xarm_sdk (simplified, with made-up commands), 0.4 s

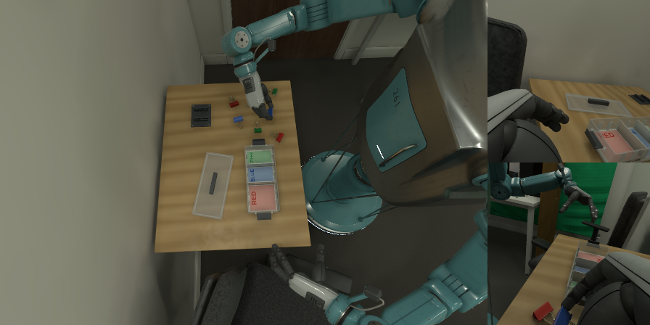R 427 -120 79, -51 12 -85, 12 99 6, 17, tips 15 23 124, 16 67 125, 6 44 68. L 378 289 92, 1 -82 -57, -100 -1 0, 96, tips 15 12 123, 21 -106 124, 4 -106 125. Base. Camera 508 278 737, 1 -33 -94, -100 2 -1
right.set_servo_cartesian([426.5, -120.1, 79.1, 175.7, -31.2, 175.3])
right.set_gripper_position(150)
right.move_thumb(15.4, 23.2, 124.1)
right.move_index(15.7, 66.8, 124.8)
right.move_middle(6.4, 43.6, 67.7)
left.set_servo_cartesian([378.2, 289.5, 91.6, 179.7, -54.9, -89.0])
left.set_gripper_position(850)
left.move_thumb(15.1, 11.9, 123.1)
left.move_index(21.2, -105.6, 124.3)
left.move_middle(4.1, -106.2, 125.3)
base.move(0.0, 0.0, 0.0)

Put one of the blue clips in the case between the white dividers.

right.set_servo_cartesian([434.5, -58.9, 80.0, 174.8, -35.6, 159.5])
right.set_gripper_position(19)
right.move_thumb(15.4, 26.9, 123.4)
right.move_index(16.1, 63.1, 124.0)
right.move_middle(6.2, 43.6, 67.3)
left.set_servo_cartesian([378.1, 289.7, 91.6, 179.7, -54.9, -89.0])
base.move(-0.3, 0.2, 0.0)
